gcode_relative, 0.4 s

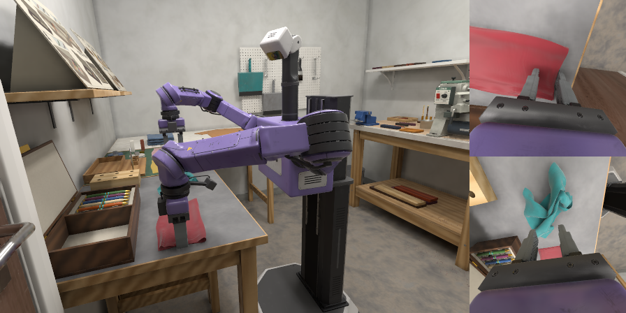R 491 -93 156, 0 1 -100, -100 -5 0, 42. L 497 303 13, 0 -4 -100, 1 100 -4, 36. Base. Camera 487 904 376, -22 -94 -26, -97 24 -5

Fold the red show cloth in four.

T1 G91 G1 X0.0 Y-8.4 Z2.0
T2 G91 G1 X-0.1 Y-9.4 Z0.1 A-1.8 B0.3 C0.0 S16.5
